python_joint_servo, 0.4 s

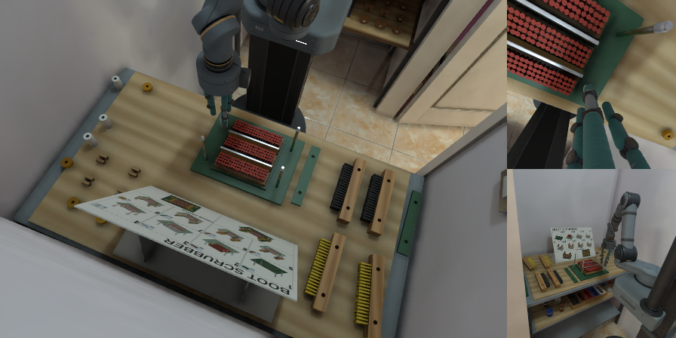R joints -26 48 14 135 -9 36 -101, 434 -24 88, 0 0 -100, 94 -35 0, 35. Torso joints 757. Base. Camera 887 205 838, -40 -11 -91, -37 93 5
arm.servo_j([-0.458, 0.840, 0.239, 2.362, -0.162, 0.631, -1.756])
arm.gripper.move(0.035)
torso.move(0.757)
base.move(0.000, 0.000, 0.000)

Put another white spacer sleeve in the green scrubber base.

arm.servo_j([-0.260, 0.819, 0.250, 2.255, -0.195, 0.746, -1.964])
arm.gripper.move(0.045)
